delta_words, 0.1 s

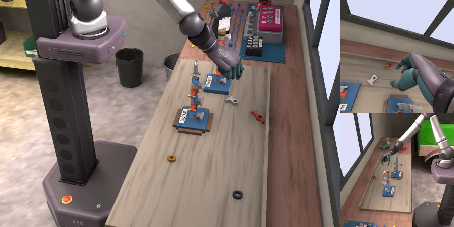R 206 663 1129, 17 94 29, 87 0 -50, 22, tips 15 21 124, 15 73 126, 6 43 74, -10 40 66, -22 39 60. Base. Camera 864, 0 59 81, 100 0 0

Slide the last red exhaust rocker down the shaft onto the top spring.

R right 25 down 32 away 6 cw 12t500500500i500500500m500500500r500500500l500500500
